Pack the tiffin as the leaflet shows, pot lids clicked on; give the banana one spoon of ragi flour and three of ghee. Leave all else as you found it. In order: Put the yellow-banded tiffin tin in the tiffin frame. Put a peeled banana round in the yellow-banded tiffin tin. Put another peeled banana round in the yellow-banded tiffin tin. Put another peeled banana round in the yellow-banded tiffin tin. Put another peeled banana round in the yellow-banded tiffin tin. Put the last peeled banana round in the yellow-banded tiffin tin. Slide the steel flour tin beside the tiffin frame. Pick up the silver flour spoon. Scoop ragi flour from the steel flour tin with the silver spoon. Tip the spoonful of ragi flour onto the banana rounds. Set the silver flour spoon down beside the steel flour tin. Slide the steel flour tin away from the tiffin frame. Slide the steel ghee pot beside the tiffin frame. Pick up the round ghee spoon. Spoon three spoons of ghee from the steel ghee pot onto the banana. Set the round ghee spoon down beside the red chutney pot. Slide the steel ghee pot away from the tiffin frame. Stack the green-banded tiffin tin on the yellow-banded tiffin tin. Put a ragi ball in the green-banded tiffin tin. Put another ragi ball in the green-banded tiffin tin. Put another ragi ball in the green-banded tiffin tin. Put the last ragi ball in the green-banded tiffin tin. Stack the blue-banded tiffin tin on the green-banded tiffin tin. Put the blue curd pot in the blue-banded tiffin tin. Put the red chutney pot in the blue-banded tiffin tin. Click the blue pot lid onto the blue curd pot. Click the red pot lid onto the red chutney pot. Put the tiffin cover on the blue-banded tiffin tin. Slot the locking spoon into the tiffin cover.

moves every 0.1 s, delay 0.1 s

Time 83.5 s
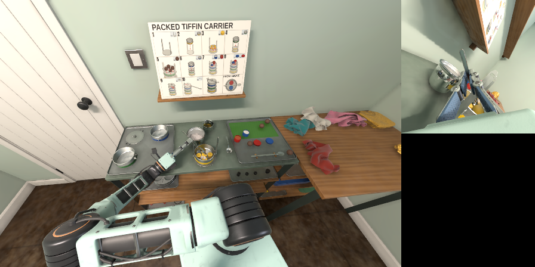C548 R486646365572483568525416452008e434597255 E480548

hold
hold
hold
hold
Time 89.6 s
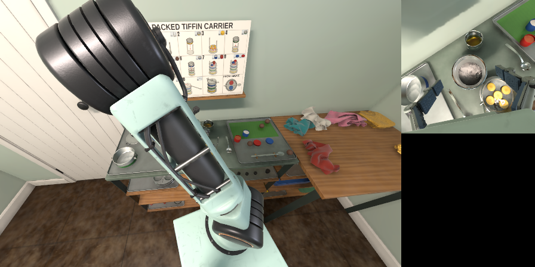C548 R493645380513585551597500475138e479517290 E480548

R501508503
R502516507
R503521510
R503520510
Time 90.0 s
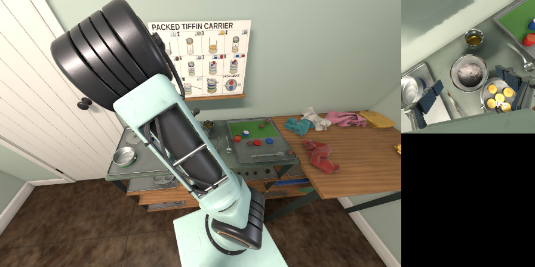C548 R494650383513585551597500475138e477520296 E480548

R503517509
R502513507
R501506504
R500502501
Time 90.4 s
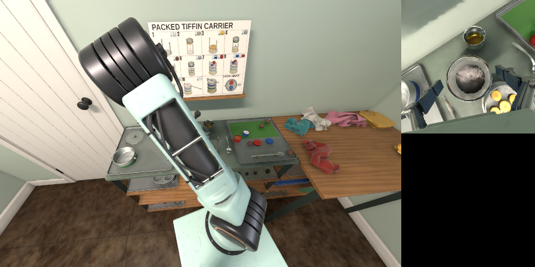C548 R495656385513585551597500475138e476523301 E480548

hold
R500500500500500500468
hold
hold
hold
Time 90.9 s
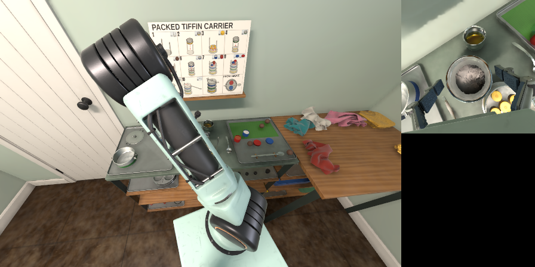C548 R495656386513585551597500475131e476524302 E480548

hold
hold
R499499501
R496495504500500500492
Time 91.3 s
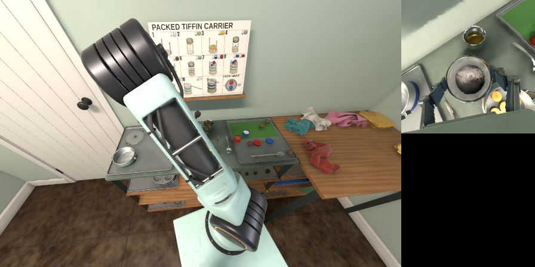C548 R495656386513585551597500475111e476524302 E480548

R492492510
R487493516
R483497520
R481499522
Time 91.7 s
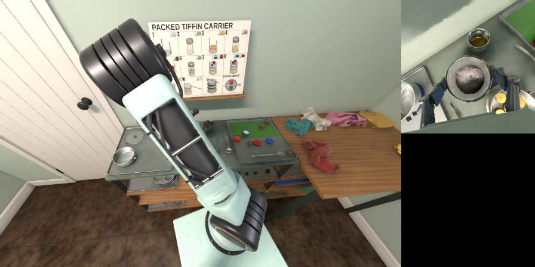C548 R492654390513585551597500475111e475524302 E480548

R481500521
R481500521
R482500520
R487504515
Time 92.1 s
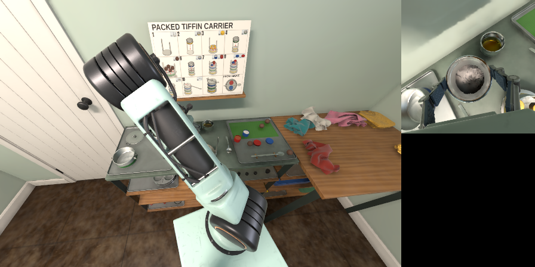C548 R484654399514585551597500475111e472529306 E480548

R492507509
R497506504
hold
hold
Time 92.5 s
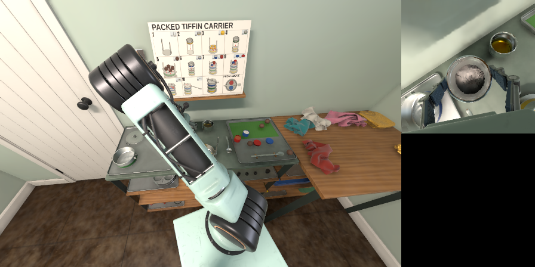C548 R480656404513585551597500475111e469532309 E480548

hold
hold
hold
hold
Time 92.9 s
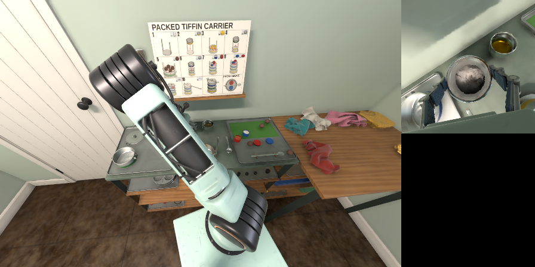C548 R480656404513585551597500475111e469532309 E480548

R500501499500500500520
hold
hold
hold
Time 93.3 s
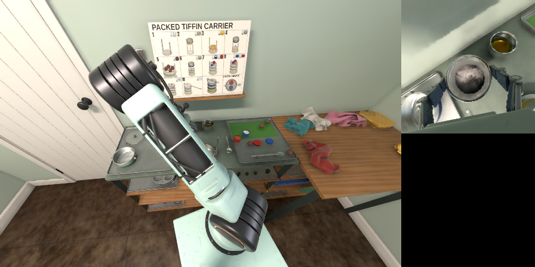C548 R480656404513585551597500475120e469533309 E480548

hold
hold
R499495498
R498485492
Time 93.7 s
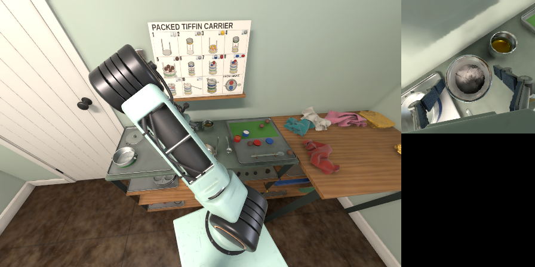C548 R480656404513585551597500475131e469532308 E480548

R502477485500501500496
R511472479500503500500
R523476474501505500490
R534484470501507499500
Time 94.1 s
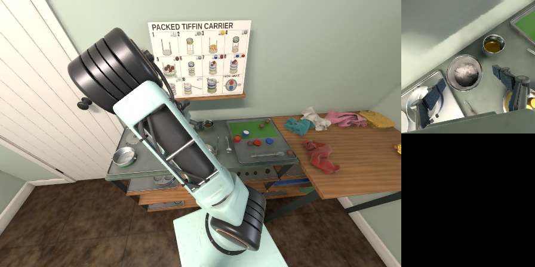C548 R483646396514585551596501472125e472526300 E480548

R542488475502509499488
R547489487502510499500
R544493506501511498489
R536502528501511498500
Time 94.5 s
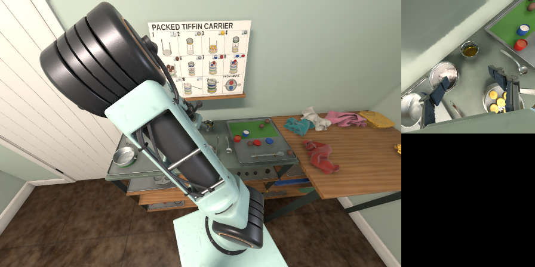C548 R501641388521583551592501460108e475520292 E480548

R524513540502511498500
R513523539502510499500
R504525531501508499500
R501521522501505499500
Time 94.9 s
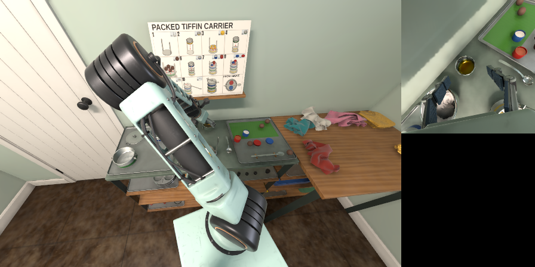C548 R510647403531582549584500446103e472529306 E480548

R499513513
R499506504501501500500
hold
hold
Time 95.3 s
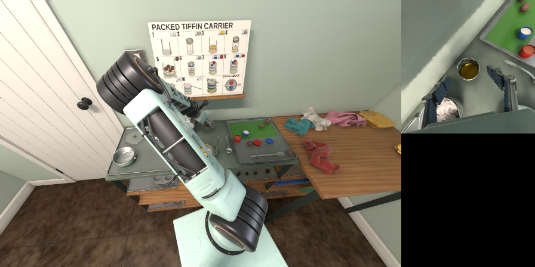C548 R510652408534581548582500443103e468537312 E480548

hold
R502507504
R505514508
R508519511
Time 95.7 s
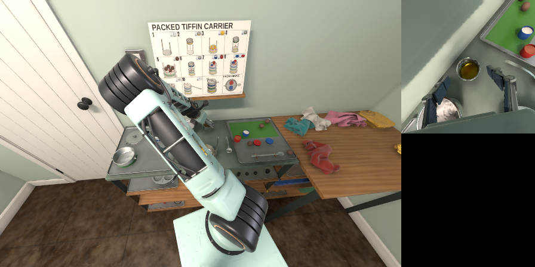C548 R510654409534581548582500443103e468537313 E480548

R508519512
R507516510
R505512507
R503507503
